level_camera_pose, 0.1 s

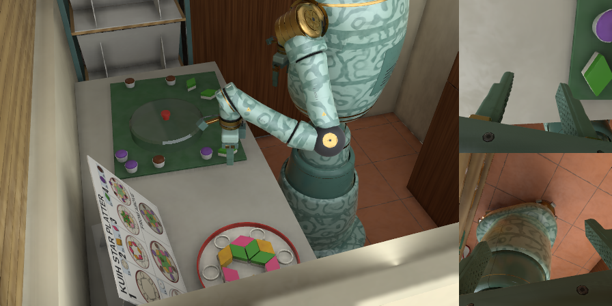R 220 1041 1617, -1 100 -1, 56 1 83, 110. L 3 944 1029, 0 100 -1, 2 1 100, 51. Base. Camera 1034, 0 67 74, 100 0 0
R555760654499600499556501583110 L501736507500600499502501600051 B500500500

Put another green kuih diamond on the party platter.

L500736520500600500513500599051
